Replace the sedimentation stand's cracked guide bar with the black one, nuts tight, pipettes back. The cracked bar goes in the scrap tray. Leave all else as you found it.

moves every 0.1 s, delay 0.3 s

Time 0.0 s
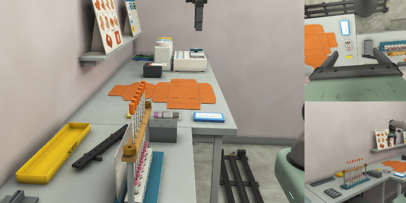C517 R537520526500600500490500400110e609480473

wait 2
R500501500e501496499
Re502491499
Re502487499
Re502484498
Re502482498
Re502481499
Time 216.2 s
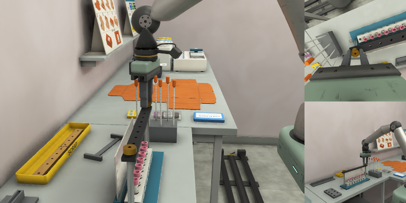C517 R494569464500600500449500414026e575471462

R500499500500553500500
R500499499500553500500
R500499499500553500500
R500499499500553500500
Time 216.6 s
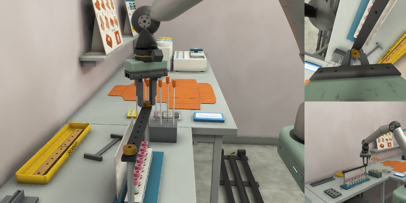C517 R494569464500600500403500477026e575471457

R500499500500553500500
R500499500500553500500
R500499500500540500500
R499499500500519500500
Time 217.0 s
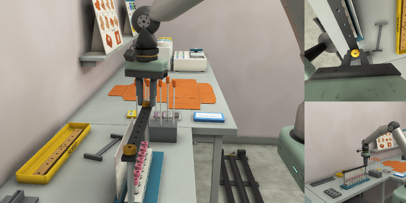C517 R494569464500600500416500554026e575472453

hold
hold
R500500500500500500500
hold
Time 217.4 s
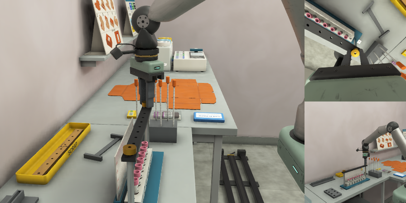C517 R494569464500600500450500587026e575472450

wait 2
R500500500500499500510
hold
R500500500500500500500
hold
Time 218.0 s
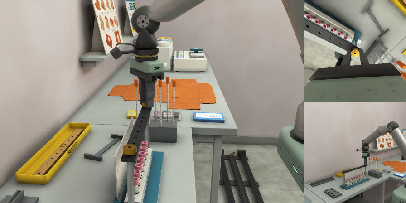C517 R494569464500600500450500587026e575472450

R500500500500498500500
R500500500500481500500
R500499500500461500500
R500499500500450500500
R500500500500447500500
